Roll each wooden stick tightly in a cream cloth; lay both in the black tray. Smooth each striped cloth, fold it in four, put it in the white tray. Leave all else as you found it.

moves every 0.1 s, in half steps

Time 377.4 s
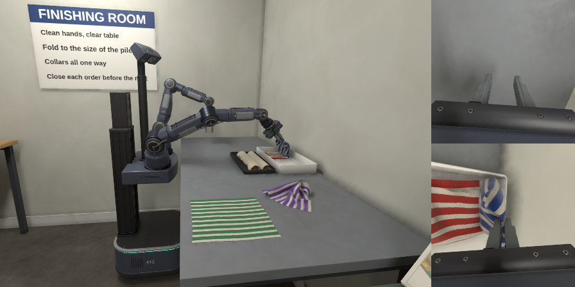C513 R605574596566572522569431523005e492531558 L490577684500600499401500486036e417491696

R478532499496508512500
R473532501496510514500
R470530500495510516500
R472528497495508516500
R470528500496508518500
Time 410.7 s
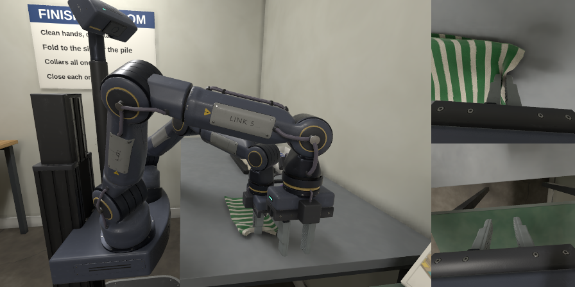C513 R539575349500600500599500514035e463500358 L532599400500600507514507401007e477525450

L498490505496500501500
L496484508494500500500
L497480510493500498500
L496476512493500498500
L496472514491500499500
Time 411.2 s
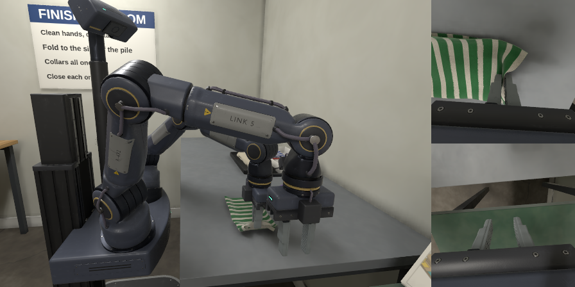C513 R539575349500600500599500514035e463500358 L531595402500600501514501401005e476520454

L495468523491500499500
L495466534491500499500
L493468541491500499500
L491470543491500499500
L491476543491500499500
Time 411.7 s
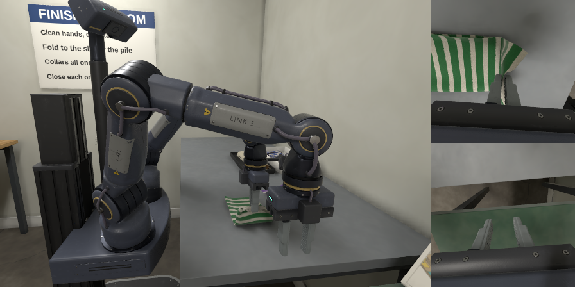C513 R539575349500600500599500514035e463500358 L530586411501600493514493401006e472509466

L491482543491500499500
L492486545493500498500
L491486543494500500500
L493490536494500500500
L494492527494500500500
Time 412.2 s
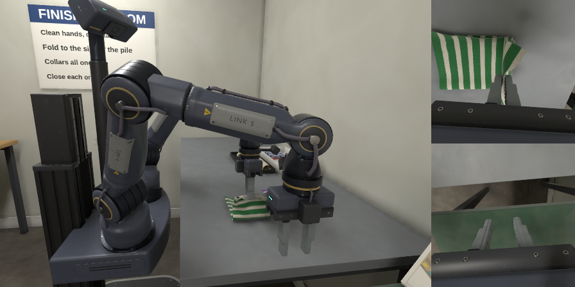C513 R539575349500600500599500514035e463500358 L528583422502599486514486402005e469502478

L497494516
hold
hold
hold
hold
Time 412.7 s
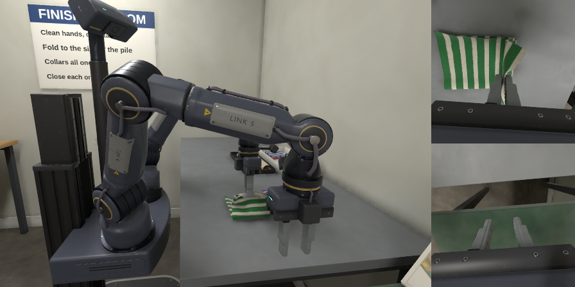C513 R539575349500600500599500514035e463500358 L528582423502599484514484402005e469501480

L496502512497500499500
L494504525495500498500
L493506536493500498500
L493508541491500499500
L491510543491500499500
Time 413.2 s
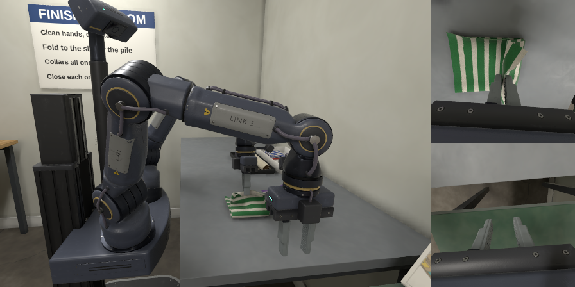C513 R539575349500600500599500514035e463500358 L527584432503598479514479403005e467499486

L493510541493500498500
L493512536494500500500
L494514532496500499500
L494516532496500499500
L493518528496500499500
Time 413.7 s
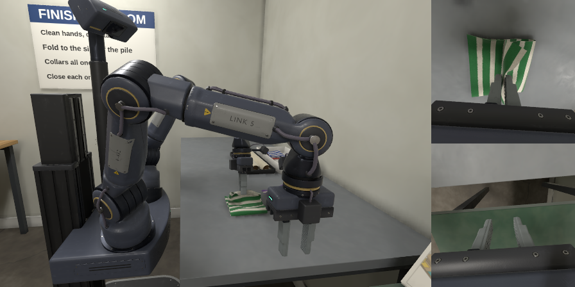C513 R539575349500600500599500514035e463500358 L526589440504596474513474404005e465497495

L494520527496500499500
L495520523496500499500
L496516518
L497512516497500499500
hold
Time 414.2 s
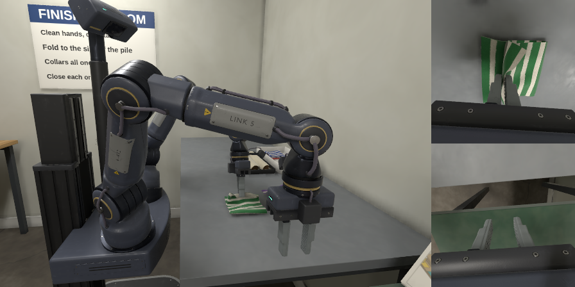C513 R539575349500600500599500514035e463500358 L525593445504596471513471405005e466497499

hold
hold
hold
L498500505504500501510
L497502510507500502517
L498502511509498501500
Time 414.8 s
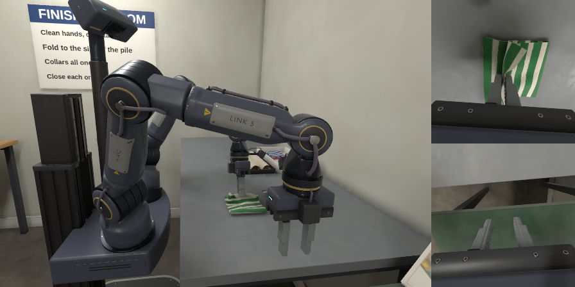C513 R539575349500600500599500514035e463500358 L525594446504596474513473405005e466497498

L496502514513498502532
L496500514518500502500
L495498516520500502533
L495498516518500502500
L496498514516500503500
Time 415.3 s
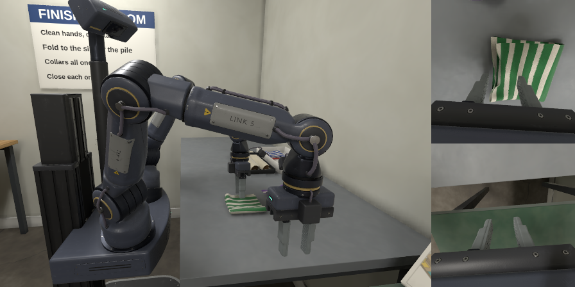C513 R539575349500600500599500514035e463500358 L525594449502599487514487402048e465497493

L497498510
L497498503504500499500
L499498503
hold
hold
hold
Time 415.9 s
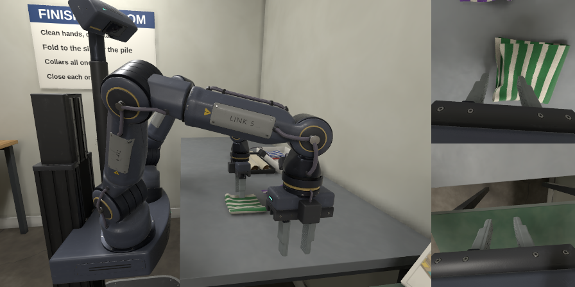C513 R539575349500600500599500514035e463500358 L524594451501600493514493401048e465497491

L499494498503500501496
L500488494507500502489
L501484489509500501500
L502484487509500501480
L504492486506502500500
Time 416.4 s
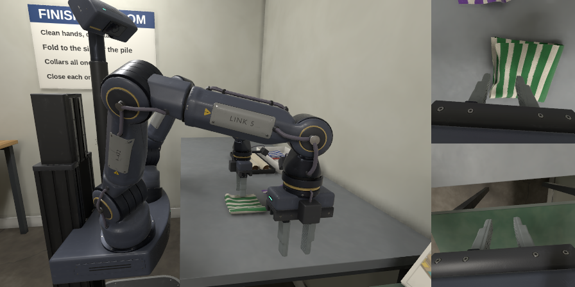C513 R539575349500600500599500514035e463500358 L525591449500600499515499401036e466498487

L504498482504500501480
L504502480504500501500
L502506480504500501496
L501510485
L501512491503500501500
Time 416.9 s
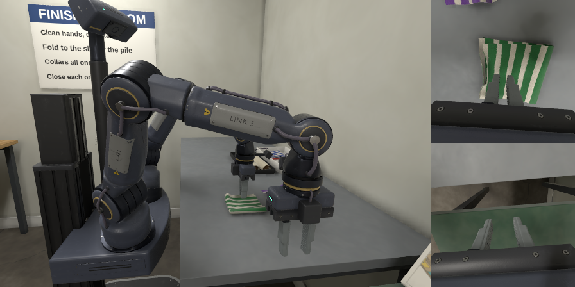C513 R539575349500600500599500514035e463500358 L526592443500600503514503401012e468500482

L499516496
L498520501502500499500
L499518503
L499512503
L499508503
